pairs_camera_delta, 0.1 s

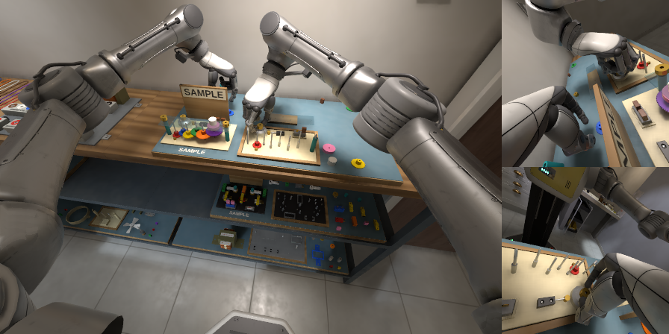R 27 -124 640, -1 68 74, -70 52 -49, 8, tips 17 35 122, 18 72 124, 7 46 80, -11 44 71. L -88 -238 712, 0 68 73, -100 7 -7, 12, tips 15 -31 134, 16 -71 135, 7 -47 80, -11 -43 71. Base. Camera 1296, 0 -68 -74

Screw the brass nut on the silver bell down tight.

R: position x=+0 y=+1 z=-1 rotation rx=-0.1 ry=+9.3 rz=+9.2 grip=-8 thumb thumb_x=+0 thumb_y=+4 thumb_z=-1 index index_x=+0 index_y=-4 index_z=-2 middle middle_x=+0 middle_y=+1 middle_z=-2 ring ring_x=+0 ring_y=+0 ring_z=-1 | L: position x=+1 y=+0 z=-1 rotation rx=+0.0 ry=+0.0 rz=+0.1 grip=+1 thumb thumb_x=+0 thumb_y=+0 thumb_z=+0 index index_x=+0 index_y=+0 index_z=+0 middle middle_x=+0 middle_y=+0 middle_z=+0 ring ring_x=+0 ring_y=+0 ring_z=+0
